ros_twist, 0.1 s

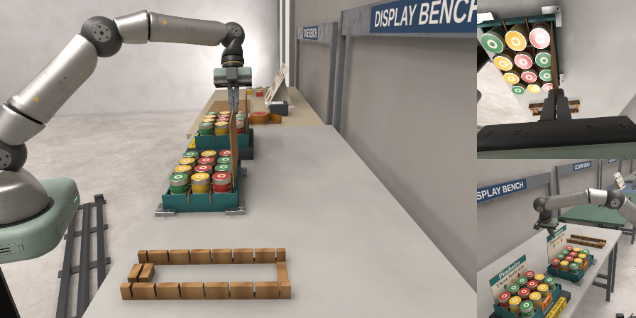R 642 82 240, -10 -39 -91, 97 -25 0, 2. Base. Camera 467 -835 449, 18 91 -36, 98 -21 -5

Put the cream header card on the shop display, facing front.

twist: {linear: {x: 0.000, y: 0.000, z: -0.019}, angular: {x: 0.00, y: 0.00, z: 0.00}}
gripper: {position: 0.000}
cmd_vel: {linear: {x: 0.000, y: 0.000}, angular: {z: 0.00}}
